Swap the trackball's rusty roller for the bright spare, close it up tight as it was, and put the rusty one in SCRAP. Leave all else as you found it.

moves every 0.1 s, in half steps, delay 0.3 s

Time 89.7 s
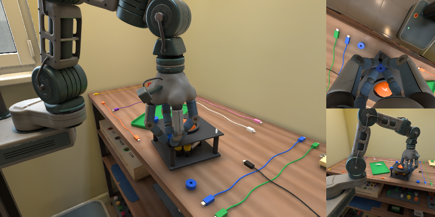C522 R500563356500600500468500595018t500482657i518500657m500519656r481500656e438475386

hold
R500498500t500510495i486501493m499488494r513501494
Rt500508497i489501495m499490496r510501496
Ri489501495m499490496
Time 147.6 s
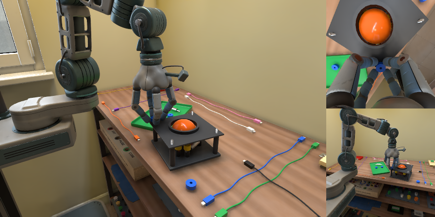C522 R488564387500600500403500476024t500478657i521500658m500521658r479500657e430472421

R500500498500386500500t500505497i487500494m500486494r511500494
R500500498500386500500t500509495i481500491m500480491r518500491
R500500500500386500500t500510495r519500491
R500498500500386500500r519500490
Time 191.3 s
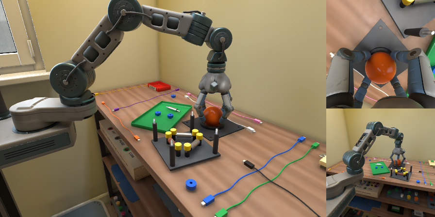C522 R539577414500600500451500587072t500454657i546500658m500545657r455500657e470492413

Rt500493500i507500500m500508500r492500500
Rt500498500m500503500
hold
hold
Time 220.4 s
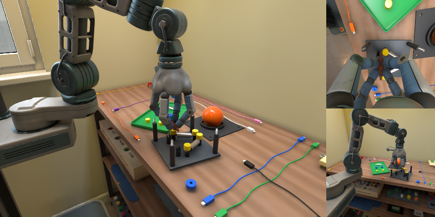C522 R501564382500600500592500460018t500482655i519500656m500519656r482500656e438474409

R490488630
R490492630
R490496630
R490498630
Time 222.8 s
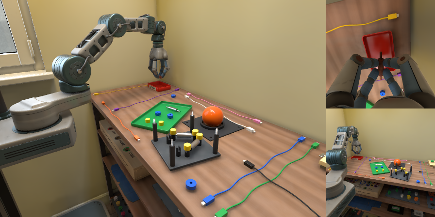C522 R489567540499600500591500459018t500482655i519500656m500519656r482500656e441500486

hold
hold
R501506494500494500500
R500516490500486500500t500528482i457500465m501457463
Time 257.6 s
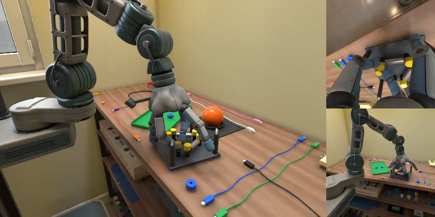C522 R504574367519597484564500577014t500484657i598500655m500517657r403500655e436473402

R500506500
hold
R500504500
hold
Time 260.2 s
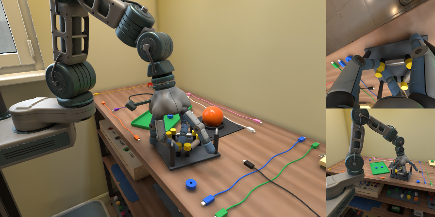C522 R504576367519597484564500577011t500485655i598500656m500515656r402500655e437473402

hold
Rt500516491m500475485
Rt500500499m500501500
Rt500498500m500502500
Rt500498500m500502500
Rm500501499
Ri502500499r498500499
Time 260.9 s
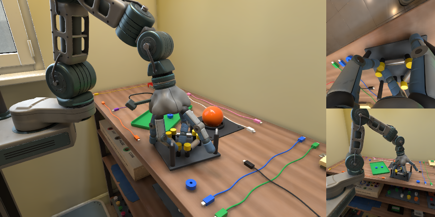C522 R504575367519597484564500577015t500483656i598500656m500517657r402500655e436473402

R498496500t500499500
R498486500
R500476500
R500468500i506500497m500501500r494500497
R500456502t500498501i514500491m500502501r485500491
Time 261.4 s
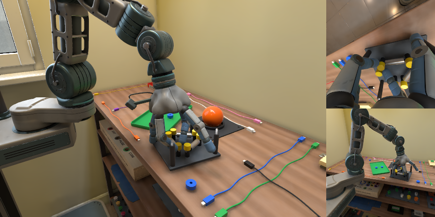C522 R504575367519597484564500577018t500482656i599500655m500519656r401500655e436473402

R501442504t500497501i515500491m500503501r483500489
R508424509503500504500i514500490m500503501r484500489
R513410516505500507500i511500491m500502501r489500492
R529424533508500513500i508500493
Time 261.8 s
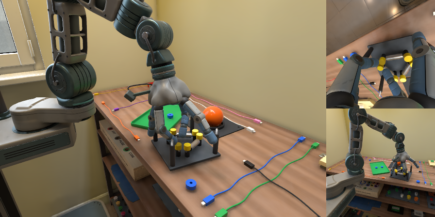C522 R504568367519597484564500577020t500481656i605500652m500519656r395500651e433472403

R545462557516500519500r496500497
R551504564518500521500t500499500r498500498
R545534555516498519500
R529540537510498512500i501500499
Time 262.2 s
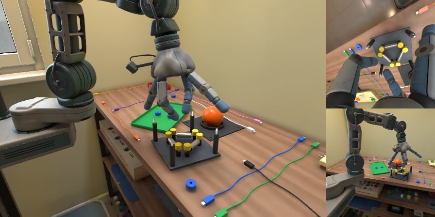C522 R506553369516598487565500576025t500478657i620500642m500522657r379500641e432472405

R517532523507500507500
R508518513505500503500
R503508504
hold
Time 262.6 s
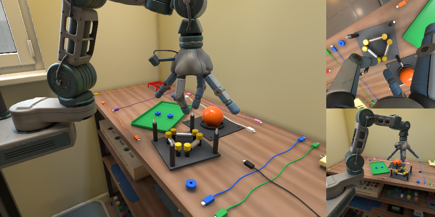C522 R515554381502600498564501577026t500477657i623500639m500522657r376500638e446476403

R500500500
hold
Rt500497502i499500501m500504502r501500501
Rt500480506i492500507m500521506r508500507
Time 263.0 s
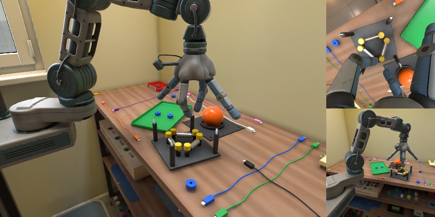C522 R516558383500600500564500577026t500477657i624500638m500522657r376500638e449477402

Rt500455506i481500514m500546506r519500514
Rt500444500i474500516m500560499r526500516
Rt500452494i477500513m500551495r523500513
Rm500531494
Ri494500503m500513496
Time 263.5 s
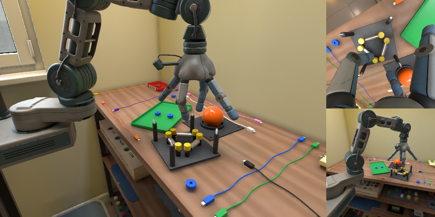C522 R516558383500600500564500577069t500455664i616500645m500543663r384500645e449477402

hold
Ri499500500r501500500
R503500504t500511500i488500500m500489499r512500500
R508498511r512500500
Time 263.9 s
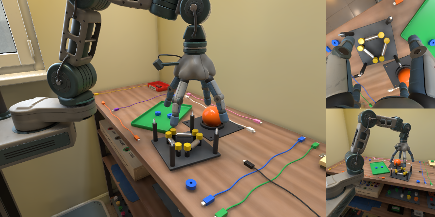C522 R516558383500600500564500577160t500408658i594500657m500592659r406500657e449477402

R517498525t500510499i490500499m500490499r511500499
R528500542t500510499i490500499m500489499r510500499
R541502557t500511500i489500500m500488500r511500500
R552506570t500512500i488500500m500488500r512500500
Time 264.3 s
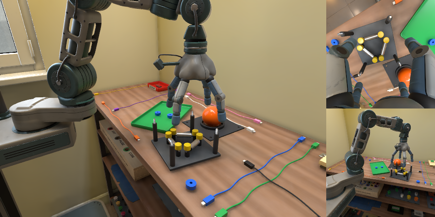C522 R517557384500600500564500577149t500416658i585500658m500585658r415500658e449477402

R559508578t500512500i488500500m500488500r512500500
R560510580t500512500i489500500m500488500r512500500
R554514573t500505500i489500500m500489500r511500500
R544516561t500505500i495500500m500495500r505500500
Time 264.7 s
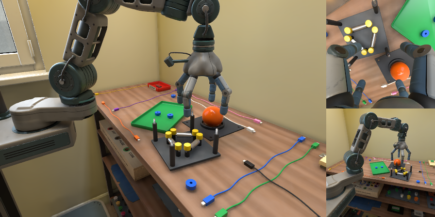C522 R525558395500600500564500577123t500429658i572500658m500571657r428500658e455480407

R533516545i495500500m500496500r504500500
R519516527t500505500i494500500m500493500r506500500
R508512513t500514498i479500497m500478497r522500497
Rt500500499i499500500m500501500r501500500
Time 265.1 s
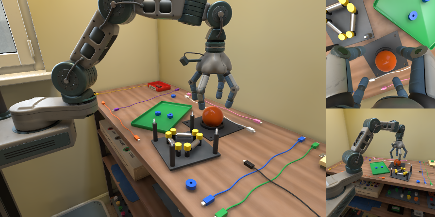C522 R537561411499600500564501577101t500440658i560500658m500559657r440500658e465487413

R500502500t500496500i505500500m500506500r495500500
Rt500493501r490500501
R500500498
hold
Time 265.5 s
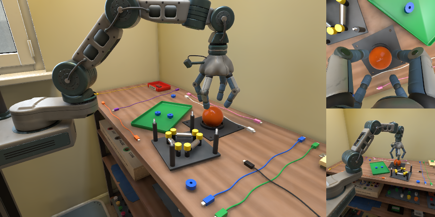C522 R539563415500600500564500577078t500450656i548500657m500547657r453500657e468490415

hold
hold
R500498498
hold
hold
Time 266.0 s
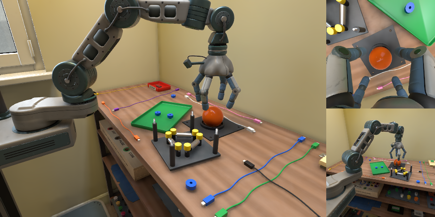C522 R539563414500600500564500577095t500443657i557500657m500557657r443500658e468490415

hold
R500508500
R500518500
R500530500
R500540500
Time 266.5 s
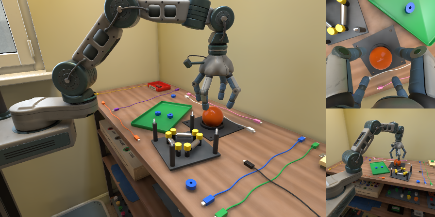C522 R539563414500600500564500577095t500443657i557500657m500557657r443500658e468490415

R500546500
R500544500
R500534500
R500522500
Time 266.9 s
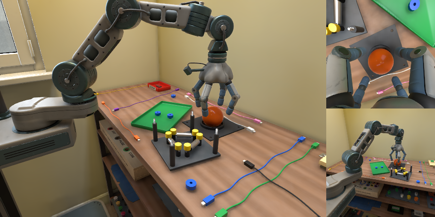C522 R539570414500600500564500577095t500443657i557500657m500557657r443500658e469490415

R500510500
hold
R500500500
hold
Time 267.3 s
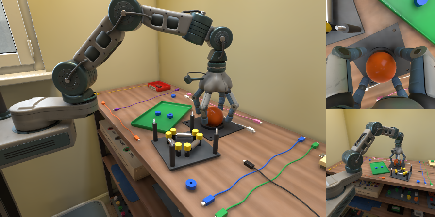C522 R539576414500600500564500577095t500443657i557500657m500557657r443500658e470492415

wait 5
Rt500512500i488500500m500488500r512500500
hold
Rt500512500i488500500m500488500r512500500
Rt500501500i498500500m500499500r502500500
Rt500504499i493500499m500493499r507500499
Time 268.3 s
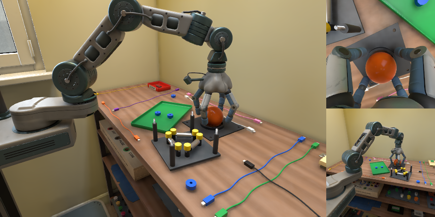C522 R539577414500600500564500577090t500445658i555500657m500554657r445500658e470492415

Rt500510497i484500496m500484496r515500496
Rt500515496i478500493m500477493r522500493
R500500500
R500494500t500513497i479500494m500479494
R500482500r520500494
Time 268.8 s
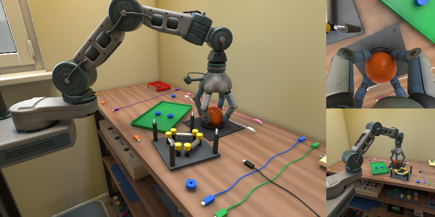C522 R539577414500600500564500577071t500455657i545500657m500545657r456500657e470492415

R500462500
R498444498
R490424488
R476410472
R461414452
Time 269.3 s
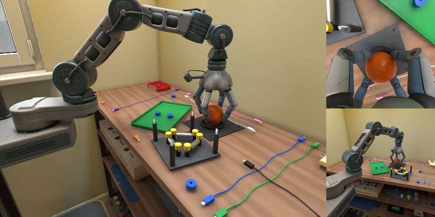C522 R540575414500600500564500577070t500456657i545500657m500545657r456500657e469491415

R445432435
R435456423
R429478414
R428500412
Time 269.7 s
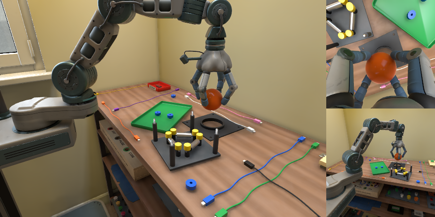C522 R535557409500600500564500577070t500456657i545500657m500545657r456500657e463485412

R429518414
R437532424
R450544440
R469546463
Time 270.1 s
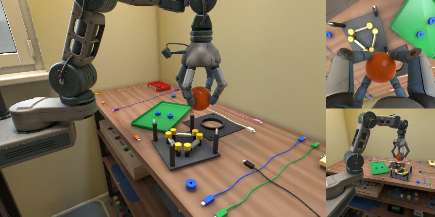C522 R521552391500600500564499577070t500456657i545500657m500545657r456500657e450478405

R484538481
R493522493
hold
hold
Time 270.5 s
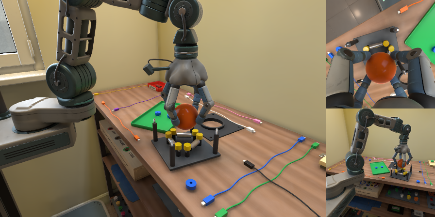C522 R510561378500600500564500577070t500456657i545500657m500545657r456500657e444475400

hold
R500504500
R500514500
R500522500
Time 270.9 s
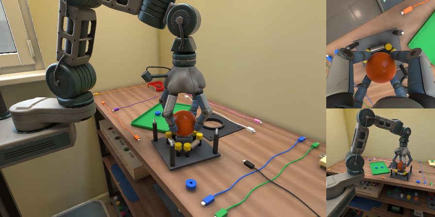C522 R509564377500600500564500577070t500456657i545500657m500545657r456500657e444476400

R500524498
R500522498
R500516500
R500508500
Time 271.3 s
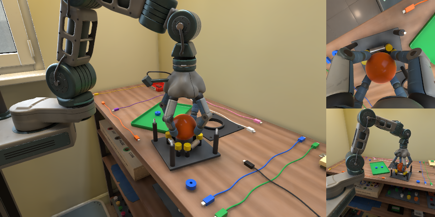C522 R509568377500600500564500577070t500456657i545500657m500545657r456500657e446476400

hold
hold
hold
hold
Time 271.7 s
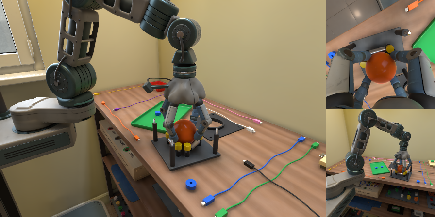C522 R509571377500600500564500577070t500456657i545500657m500545657r456500657e447477399

R498500500t500509498i484500496m501484496r515500496
Rt500503499i495500499m500495499r505500499
Rt500499500i501500500m500501500r499500500
Rt500497500i503500500m500503500r497500500
Rt500495500i505500500m500504500r495500500
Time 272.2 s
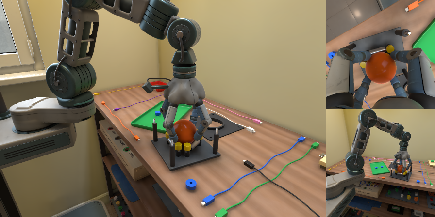C522 R509571377500600500564500577071t500455657i545500657m500545657r456500657e447477399

Rt500483500i517500500m500517500r482500500
Rt500485501i514500500r484500500
Rm500510500r489500500
hold
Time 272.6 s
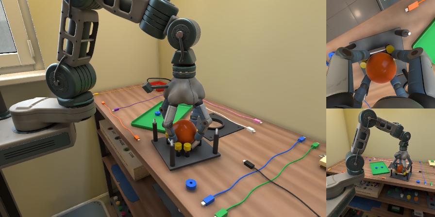C522 R509571377500600500564500577080t500451657i550500657m500549657r451500657e447477399

Rr499500500
R500498502
R500488500
R500476500
R500462500
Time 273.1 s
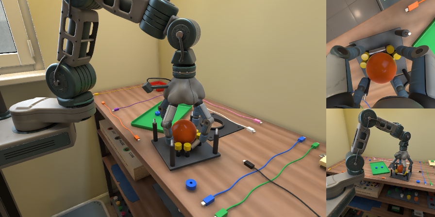C522 R509571377500600500564500577106t500437658i562500657m500562657r438500658e447477399

R503450504
R513442516500504500500
R527440534500510500500
R545446557500516500500
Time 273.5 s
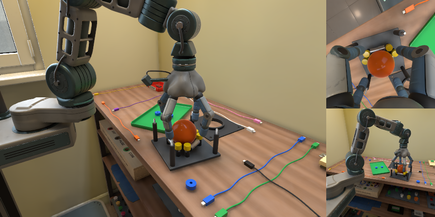C522 R509565377500600500564500577106t500437658i562500657m500562657r438500658e445476400

R561456574500520500500
R568472583500522500500
R571488586500524500500
R569508587500524500500
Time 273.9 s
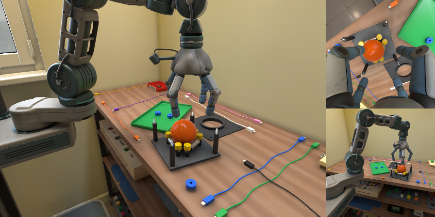C522 R516553386500600500571500571106t500437658i562500657m500562657r438500658e446476403

R566530583500522500500
R556560569500518500500
R544580553502514498500
R529586533502510498500
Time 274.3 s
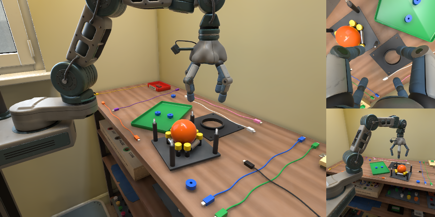C522 R531552404499600500582501558106t500437658i562500657m500562657r438500658e458482410

R515580517
R505560507500502498500
R502536502
R500516500
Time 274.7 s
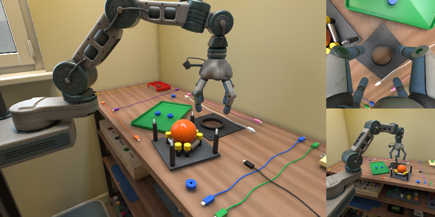C522 R539568414499600500587501549106t500437658i562500657m500562657r438500658e468490416

hold
hold
hold
R500508500
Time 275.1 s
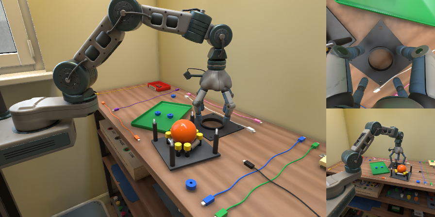C522 R539575415500600500587500549106t500437658i562500657m500562657r438500658e470492416

R500518500
R500528500
R500534500
R500532500
R500524500
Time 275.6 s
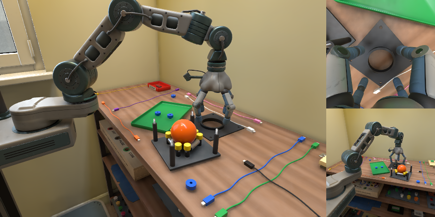C522 R539577414500600500587500549106t500437658i562500657m500562657r438500658e470492416

R500512500
hold
hold
Rt500512500i488500500m500488500r512500500
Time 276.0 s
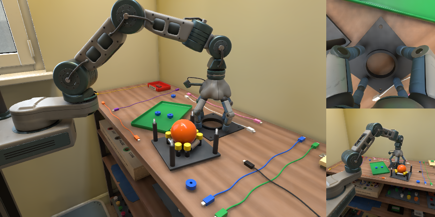C522 R540583414500600500587500549106t500437658i562500657m500562657r438500658e471494416

hold
Rt500512500i488500500m500488500r512500500
Rt500502500i497500500m500497500r503500500
Rt500504499i492500499m500493499r507500499
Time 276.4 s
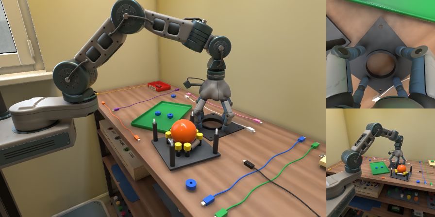C522 R539583414500600500587500549096t500442658i557500657m500558657r443500658e472494416

Rt500507498i487500498m500488498r512500498
R500500500t500508499m500487498r513500498
R500490500t500507499i487500498r512500498
R500472500
R500450500
R500434500
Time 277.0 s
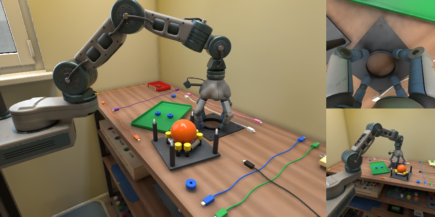C522 R539583414500600500587500549083t500449657i551500657m500551657r449500657e471494416

R500424500
R500420500
R498420498
R487432484500502500500
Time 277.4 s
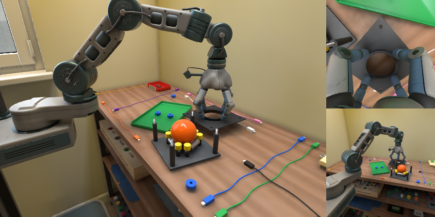C522 R540572415500600500587500549083t500449657i551500657m500551657r449500657e469491416

R468450461500504500500
R452470438500506502500
R444486429500508502500
R439498426500508500500
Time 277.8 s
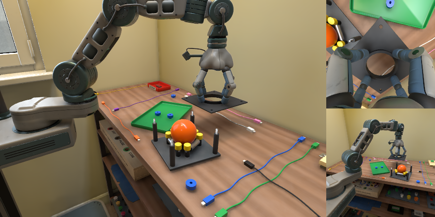C522 R538557413501600500588500548083t500449657i551500657m500551657r449500657e466488416

R437500426500508500500
R439500426500508502500
R442502428500508502500
R447508435500506500500
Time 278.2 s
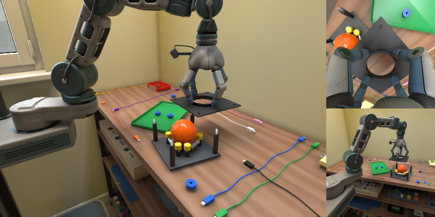C522 R526554397501600500590499544083t500449657i551500657m500551657r449500657e456481410

R453512444500506500500
R464514458
R476512472498504502500
R487508484
